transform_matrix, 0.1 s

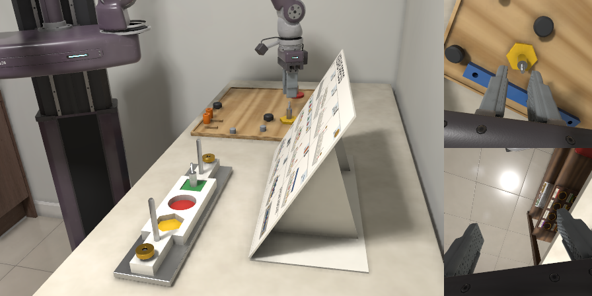R 331 -109 311, 0 0 -100, 0 100 0, 94. L 98 625 104, 1 0 -100, -100 10 -1, 28. Base. Camera 1166 206 465, -89 17 -42, 22 97 -6
right matrix: -1.000 0.000 -0.001 0.331 0.000 1.000 -0.002 -0.109 0.001 -0.002 -1.000 0.311; gripper: 0.094
left matrix: -0.097 -0.995 0.010 0.098 -0.995 0.097 -0.002 0.625 0.001 -0.010 -1.000 0.104; gripper: 0.028
base: 0.000 0.000 0.000

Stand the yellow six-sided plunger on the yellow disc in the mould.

right matrix: -1.000 0.000 -0.001 0.331 0.000 1.000 -0.001 -0.109 0.001 -0.001 -1.000 0.311
left matrix: -0.094 -0.996 0.004 0.091 -0.996 0.094 0.003 0.628 -0.004 -0.004 -1.000 0.104
